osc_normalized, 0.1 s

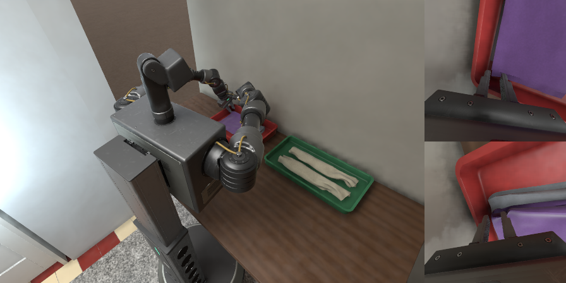R 692 25 881, 37 -6 -93, -92 13 -37, 25. L 724 246 876, 35 -16 -92, -92 13 -37, 23. Base. Camera -264 -495 1755, 52 51 -68, 63 -77 -9

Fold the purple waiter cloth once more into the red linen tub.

[-0.012, 0.002, 0.039, 0.001, 0.015, 0.002, 0.47, -0.010, 0.003, 0.039, 0.001, 0.009, 0.000, 0.49, 0.000, 0.000, 0.000]
